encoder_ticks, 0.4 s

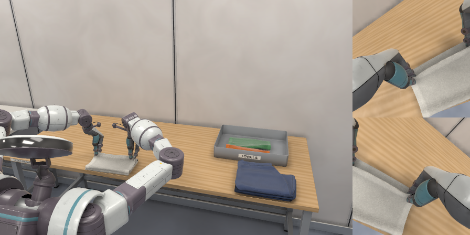R joints 127 23 -83 76 75 -84 51, 891 -15 855, -34 2 -94, 94 3 -34, 0, tips 22 46 154, 29 64 155, 6 63 154. L joints -29 142 58 83 100 -60 44, 880 213 855, -32 -7 -94, -95 -2 32, 0, tips 22 -47 154, 31 -63 155, 6 -61 154. Torso joints 252. Base. Camera -588 -736 1799, 88 26 -40, 27 -96 -2
3489,2315,1104,2910,2902,1093,2633,0,22,46,154,29,64,155,6,63,154,1713,3665,2707,2991,3190,1366,2547,0,22,-47,154,31,-63,155,6,-61,154,252,0,0,2048

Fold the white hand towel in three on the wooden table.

3485,2306,1104,2890,2906,1093,2623,1,24,68,146,29,49,150,7,57,152,1698,3669,2721,2972,3194,1352,2534,0,24,-68,147,29,-48,150,7,-56,152,252,0,0,2048
